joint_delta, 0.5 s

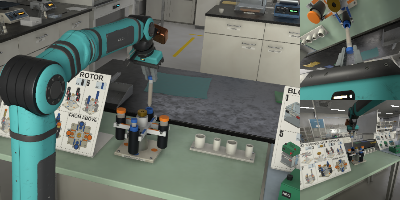R joints 26 -3 94 -3 61 7, 662 -300 1062, 39 -24 -89, 53 85 0, 21. Camera -808 -219 1570, 92 -5 -38, -3 -100 6

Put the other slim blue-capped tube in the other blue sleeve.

R499500544498456504494
